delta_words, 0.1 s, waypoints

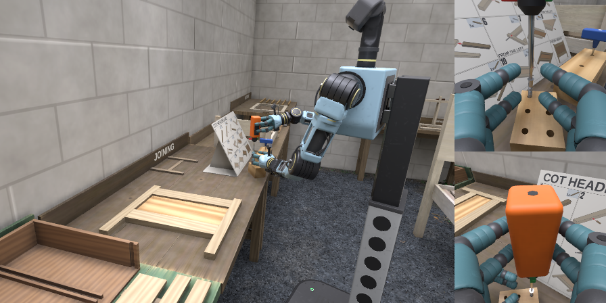R 162 340 1490, -94 25 -23, -24 0 97, 34, tips 18 -23 129, 19 27 131, -19 28 131, -19 -23 129. L 176 490 1453, -41 7 91, 91 0 41, 20, tips 19 18 131, 19 -18 131, -19 -18 131, -19 18 131. Base. Camera 1376, 1 31 95, 100 -4 0

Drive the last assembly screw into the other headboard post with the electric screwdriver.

R up 19 tipleft 1 close 14t500538477i500444455m500444455r500551458 L right 0 tipaway 0 close 1t500500500i500500499m500500500r500500500 B500500500
